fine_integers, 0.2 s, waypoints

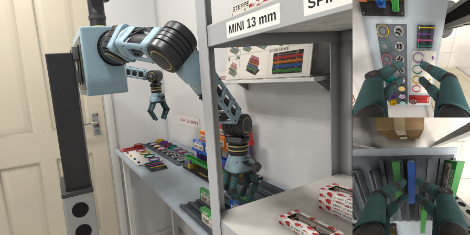R 333 -456 78, 0 0 -100, -100 1 0, 16, tips 19 -17 131, 19 16 131, -19 16 131, -19 -16 131. L 368 293 245, 1 0 -100, -100 -1 -1, 32, tips 19 24 131, 19 -24 132, -19 -25 132, -19 24 131. Base. Camera -145 -1118 451, 39 91 -14, 91 -41 -9
33305,-45623,7819,-22084,22299,-60,1640,1859,-1663,13134,1857,1597,13102,-1857,1600,13081,-1857,-1628,13083,36826,29322,24465,-22239,22117,-80,3185,1855,2420,13077,1857,-2385,13154,-1857,-2453,13157,-1857,2399,13128,0,0,0

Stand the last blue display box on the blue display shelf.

33311,-45611,6959,-22080,22299,-61,1667,1854,-1657,13137,1857,1635,13114,-1857,1623,13090,-1857,-1666,13094,36821,29302,24472,-22243,22118,-83,3154,1855,2434,13071,1857,-2374,13160,-1857,-2442,13163,-1857,2388,13128,6,-4,1
